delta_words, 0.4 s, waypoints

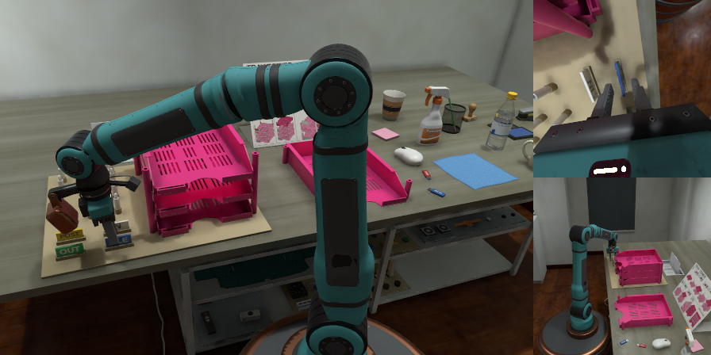R -343 679 833, 13 99 5, 35 0 -94, 32. Camera 734, 2 52 85, 100 -4 0

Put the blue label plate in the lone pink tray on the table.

R down 14
